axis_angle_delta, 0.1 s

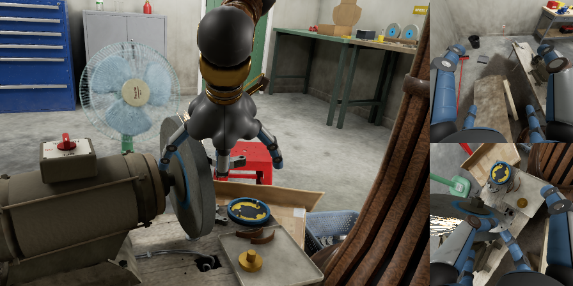R 410 -368 293, -34 -26 -90, 63 65 -43, 11, tips 0 -20 179, 115 0 177, -2 11 175, -116 0 177. L 640 196 726, 66 -56 -50, -13 -74 66, 195, tips 0 110 179, 110 0 179, 0 -110 179, -110 0 179. Base. Camera 873 21 585, -69 -61 -38, -68 73 6

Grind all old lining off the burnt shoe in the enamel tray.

right position: -0.3 0.2 0.0; rotation: 0.42 -0.13 0.90 0.6; gripper: 0.0; thumb: -0.1 1.9 -1.2; index: 0.0 0.0 0.0; middle: 0.6 -1.3 -0.8; ring: 0.0 0.0 0.0
left position: 0.0 0.0 0.0
